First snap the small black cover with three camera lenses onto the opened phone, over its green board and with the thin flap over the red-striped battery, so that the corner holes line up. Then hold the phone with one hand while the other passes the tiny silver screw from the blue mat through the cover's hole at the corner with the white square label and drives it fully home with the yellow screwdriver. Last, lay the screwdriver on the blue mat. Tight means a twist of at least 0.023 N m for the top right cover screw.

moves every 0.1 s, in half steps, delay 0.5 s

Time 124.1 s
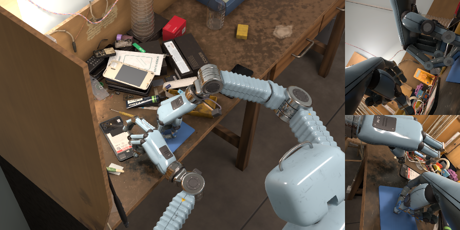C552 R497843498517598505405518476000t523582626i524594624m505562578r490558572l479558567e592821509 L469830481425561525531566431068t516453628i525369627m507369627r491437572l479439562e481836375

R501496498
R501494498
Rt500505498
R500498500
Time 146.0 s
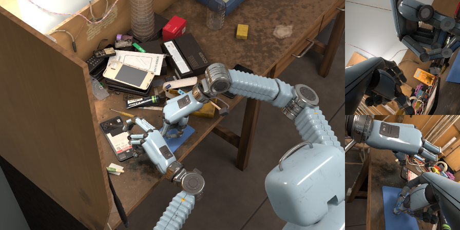C552 R501841497513599504405514471000t523580626i524594625m505562578r490558572l479558567e597821511 L469830481425561525531566431068t516453628i525369627m507369627r491437572l479439562e481836375

R500498497501478498500
R498500499501486498500
R500500497500494500500
R501498498500498500500
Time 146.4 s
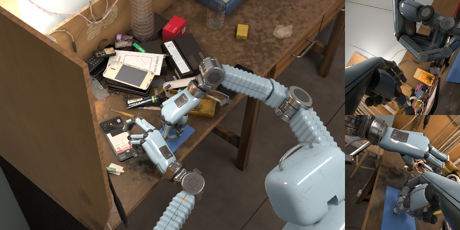C552 R500841496512599507414514450000t523580626i524594625m505562578r490558572l479558567e592821509 L468830481425561525531566431068t516453628i525369627m507369627r491437572l479439562e481836375

hold
hold
R500500500500506500500
R500500503500512500500
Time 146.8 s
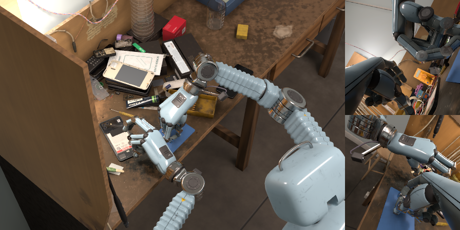C552 R500841496511599509424514437000t523580626i524594625m505562578r490558572l479558567e587821507 L468830481425561525531566431068t516453628i525369627m507369627r491437572l479439562e481836375

R499500504502518501500
R499500504502524501500
R499498504500528500500
R499498504500528500500e527494508
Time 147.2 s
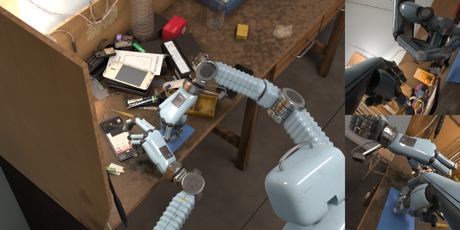C552 R500841496511599509425514436000t523580626i524594625m505562578r490558572l479558567e586820507 L468830481425561525531566431068t516453628i525369627m507369627r491437572l479439562e481836375

R499500504500528500500
R499498504499530502500
R499500504499530502500
R501500506500528500500
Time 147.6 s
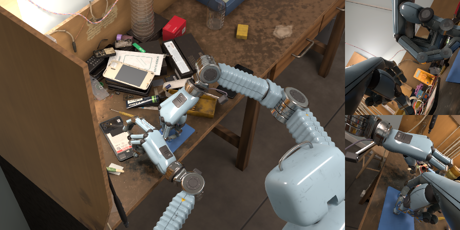C552 R499841496512599508417514447000t523580626i524594625m505562578r490558572l479558567e590821509 L468830481425561525531566431068t516453628i525369627m507369627r491437572l479439562e481836375

R499500504500528500500
R499498504500528500500
R499500504500524500500
R500500503500518500500
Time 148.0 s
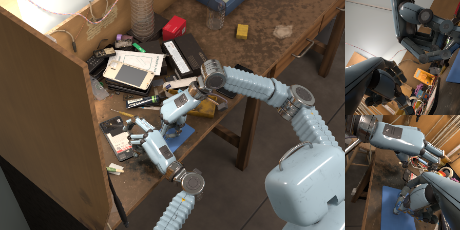C552 R499841497513599505407514467000t523580626i524594625m505562578r490558572l479558567e595820510 L468830481425561525531566431068t516453628i525369627m507369627r491437572l479439562e481836375

R500502500500512500500
R500502500
R500504500
R500504500
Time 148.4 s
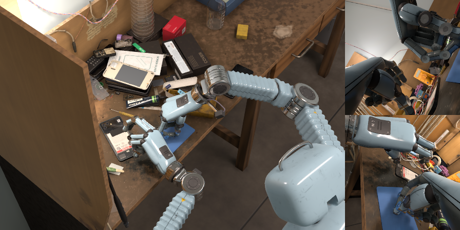C552 R499841499514599502402514488000t523580626i524594625m505562578r490558572l479558567e597819511 L468830481425561525531566431068t516453628i525369627m507369627r491437572l479439562e481836375

R501504498
R501504498
hold
R500502500
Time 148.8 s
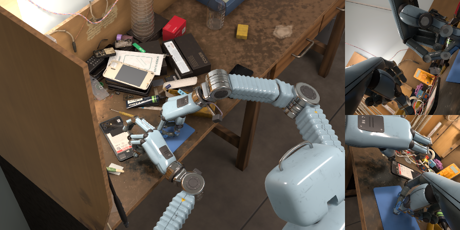C552 R499841499514599500401514498000t523580626i524594625m505562578r490558572l479558567e598819511 L468830481425561525531566431068t516453628i525369627m507369627r491437572l479439562e481836375

hold
hold
hold
R503500500
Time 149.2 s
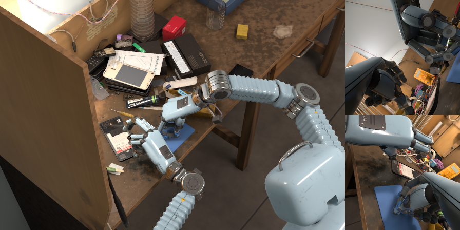C552 R499842499514599500401514498000t523580626i524594625m505562578r490558572l479558567e598820511 L468830481425561525531566431068t516453628i525369627m507369627r491437572l479439562e481836375

hold
R503498500
R503498500500502500500
R503498500500508500500
R504500501500512500500
R506500499502514501500
R504498501500516500500
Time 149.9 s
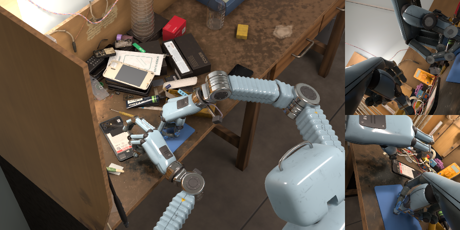C552 R499843499514599500401514498000t523580626i524594625m505562578r490558572l479558567e598820511 L468830481425561525531566431068t516453628i525369627m507369627r491437572l479439562e481836375

R503498500500516500500
R504500498500516500500
R506500499500516500500
R504498501500516500500
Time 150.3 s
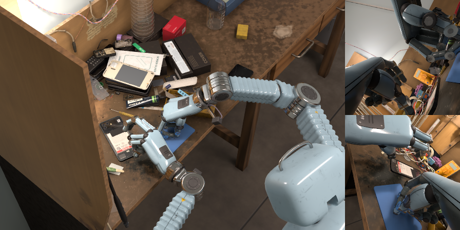C552 R499843499514599499401514503000t523580626i524594625m505562578r490558572l479558567e599819511 L468830481425561525531566431068t516453628i525369627m507369627r491437572l479439562e481836375

R504498498500514500500
R504498498500514500500e500490500
R503500500500516500500
R504498501500516500500
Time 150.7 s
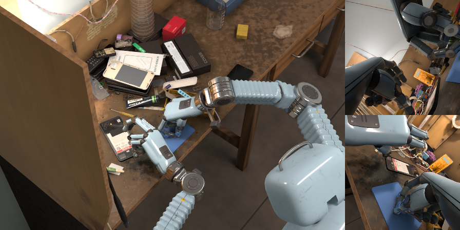C552 R500843499514599498402514515000t523580626i524594625m505562578r490558572l479558567e600819511 L468830481425561525531566431068t516453628i525369627m507369627r491437572l479439562e481836375

R506498499500516500500
R504498498501516498500
R504500498501514498500
R504500498500514500500
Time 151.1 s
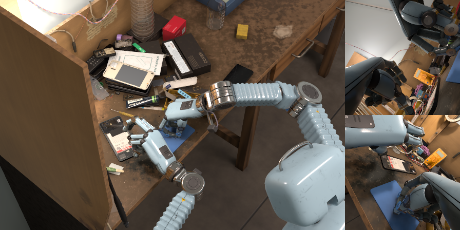C552 R501843499513599496405514526000t523580626i524594625m505562578r490558572l479558567e600818511 L468830481425561525531566431068t516453628i525369627m507369627r491437572l479439562e481836375

R504500498500516500500
R504498498500516500500
R504498498500514500500
R504500498500514500500
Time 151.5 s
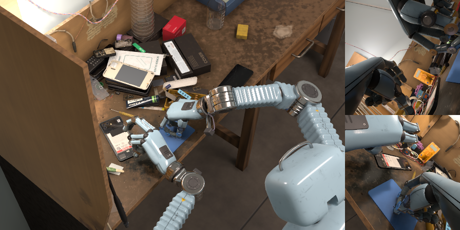C552 R502843499513599494409514538000t523580626i524594625m505562578r490558572l479558567e599817511 L469830481425561525531566431068t516453628i525369627m507369627r491437572l479439562e481836375

R504500498500516500500
R504500498501516498500
hold
R501498498500502500500
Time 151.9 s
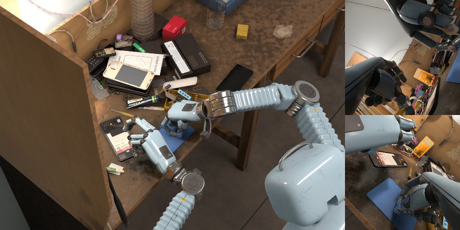C552 R503843499512599493414514549000t523580626i524594625m505562578r490558572l479558567e597816511 L468830481425561525531566431068t516453628i525369627m507369627r491437572l479439562e481836375

hold
hold
hold
R500498500
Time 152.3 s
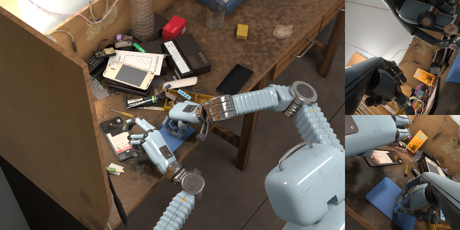C552 R503843499511599492420514559000t523580626i524594625m505562578r490558572l479558567e595816510 L468830481425561525531566431068t516453628i525369627m507369627r491437572l479439562e481836375

R499496502
R499494502
R498492499500496500500
R498492499500492500500
R498494499500486500500
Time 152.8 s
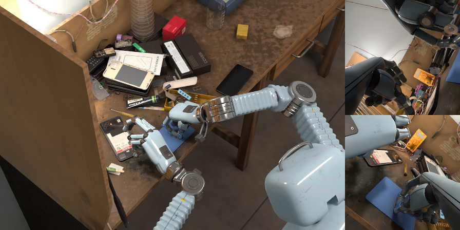C552 R503843498511599491421514559000t523580626i524594625m505562578r490558572l479558567e594816510 L468830481425561525531566431068t516453628i525369627m507369627r491437572l479439562e481836375

R500496497500478500500
R500498497500474500500
R498498496500472500500
R498498496500470500500
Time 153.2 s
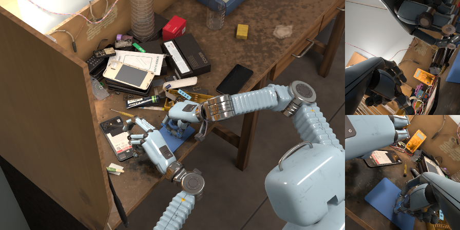C552 R503842499511599491420514558000t523580626i524594625m505562578r490558572l479558567e594816510 L468830481425561525531566431068t516453628i525369627m507369627r491437572l479439562e481836375

R498498496499470502500
R497498497499470502500e517500504
R498500496500470500500
R500498497500470500500
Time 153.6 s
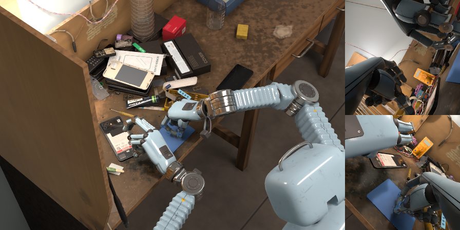C552 R503841498513599494412514546000t523580626i524594625m505562578r490558572l479558567e597816511 L469830481425561525531566431068t516453628i525369627m507369627r491437572l479439562e481836375

R500500497500470500500
R498500496499472502500
R498498496499472502500
R498498496500470500500
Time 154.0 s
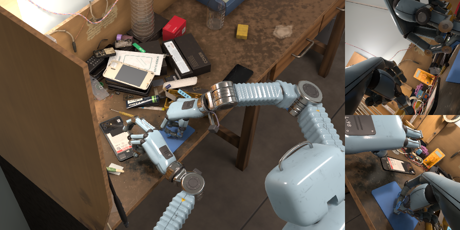C552 R502841498514599496404514524000t523580626i524594625m505562578r490558572l479558567e600817511 L468830481425561525531566431068t516453628i525369627m507369627r491437572l479439562e481836375

R498498496500470500500
R498498496500472500500
R498500496500472500500
R498500496500470500500
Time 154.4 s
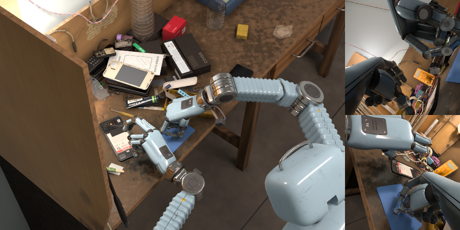C552 R502841497514599500401514502000t523580626i524594625m505562578r490558572l479558567e601818512 L468830481425561525531566431068t516453628i525369627m507369627r491437572l479439562e481836375

R498498496500470500500
R500498497502470501500
R500498497500470500500
R498498496500472500500
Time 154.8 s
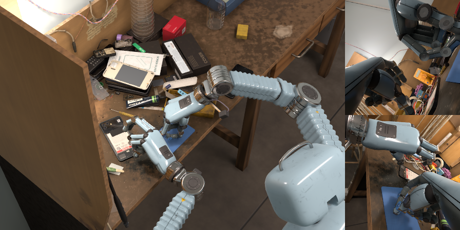C552 R501841497514599503403514479000t523580626i524594625m505562578r490558572l479558567e599819511 L468830481425561525531566431068t516453628i525369627m507369627r491437572l479439562e481836375

R498498496500472500500
R498498496500472500500
R498500496500472500500
R500498497500478500500
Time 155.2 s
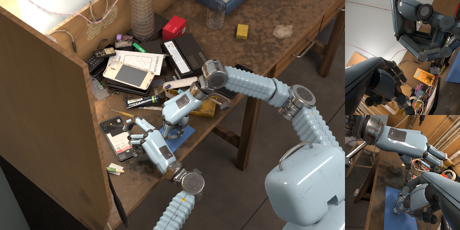C552 R501841496512599506411514457000t523580626i524594625m505562578r490558572l479558567e594820510 L468830481425561525531566431068t516453628i525369627m507369627r491437572l479439562e481836375

R500498497501486498500
hold
hold
hold
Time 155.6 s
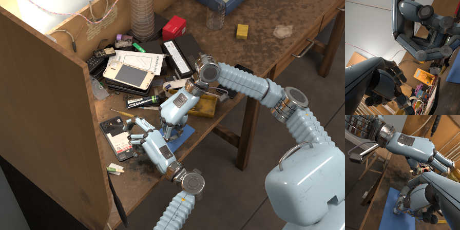C552 R500840495511599509422514438000t523580626i524594625m505562578r490558572l479558567e588820508 L469830481425561525531566431068t516453628i525369627m507369627r491437572l479439562e481836375

R502498501502506501500
R502500501502512501500
R500500503500518500500
R499500502500524500500e525498510
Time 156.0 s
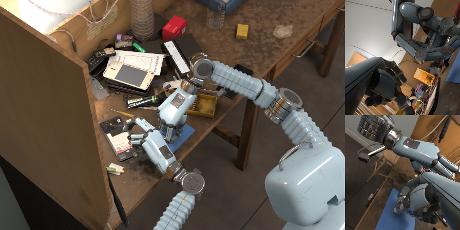C552 R500840495510599510430514430000t523580626i524594625m505562578r490558572l479558567e584820506 L468830481425561525531566431068t516453628i525369627m507369627r491437572l479439562e481836375

R500500503499528502500
R500500503499530502500
R500500503500530500500
R500500503500528500500
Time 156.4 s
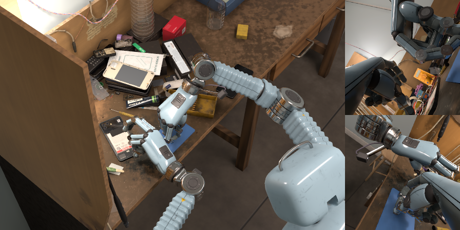C552 R500840495510599510427515433000t523580626i524594625m505562578r490558572l479558567e586820507 L468830481425561525531566431068t516453628i525369627m507369627r491437572l479439562e481836375

R500500503499528502500
R500500503500528500500
R500500503500524500500
R500500503500520500500
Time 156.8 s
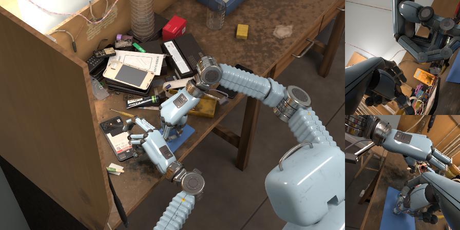C552 R500841496512599508415514449000t523580626i524594625m505562578r490558572l479558567e592820509 L469830481425561525530566431068t516453628i525369627m507369627r491437572l479439562e481836375

R502502501500512500500
R501504498500504500500
R501504498
R500504500
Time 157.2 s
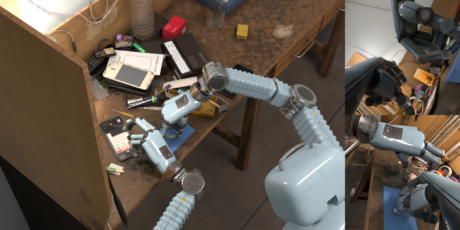C552 R500841497513599505406514469000t523580626i524594625m505562578r490558572l479558567e596820510 L468830481425561525531566431068t516453628i525369627m507369627r491437572l479439562e481836375

R500502500
R500502500
hold
hold
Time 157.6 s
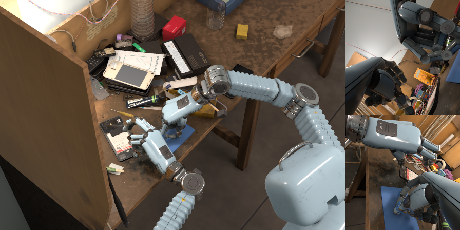C552 R500842497514599503403514479000t523580626i524594625m505562578r490558572l479558567e597820511 L468830481425561525531566431068t516453628i525369627m507369627r491437572l479439562e481836375

hold
hold
hold
R503500500
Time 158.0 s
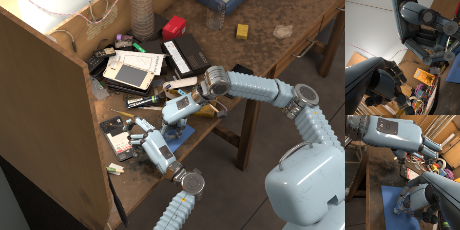C552 R500842497514599503403514479000t523580626i524594625m505562578r490558572l479558567e598820511 L468830481425561525531566431068t516453628i525369627m507369627r491437572l479439562e481836375

hold
R503498500
hold
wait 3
R503500500
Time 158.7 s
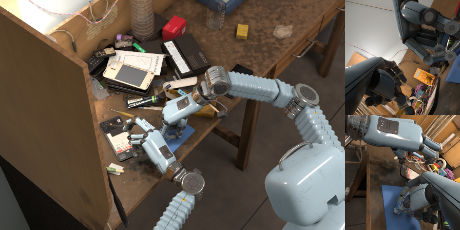C552 R500843497514599503403514479000t523580626i524594625m505562578r490558572l479558567e598820511 L468830481425561525531566431068t516453628i525369627m507369627r491437572l479439562e481836375

hold
hold
hold
hold
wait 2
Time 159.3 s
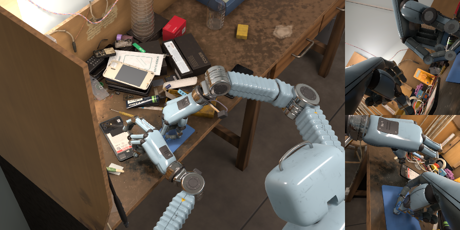C552 R500843497514599503403514479000t523580626i524594625m505562578r490558572l479558567e598820511 L468830481425561525531566431068t516453628i525369627m507369627r491437572l479439562e481836375

hold
R501496498
R501492498
R498492499
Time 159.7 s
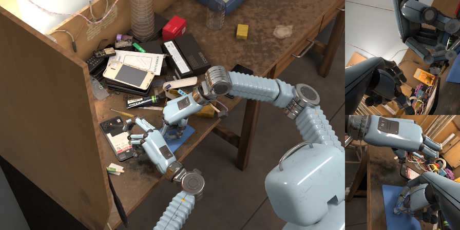C552 R500843497514599503403514479000t523580626i524594625m505562578r490558572l479558567e598820511 L468830481425561525531566431068t516453628i525369627m507369627r491437572l479439562e481836375

R495496496
R494500495
R494500495
R494500495
R494500495
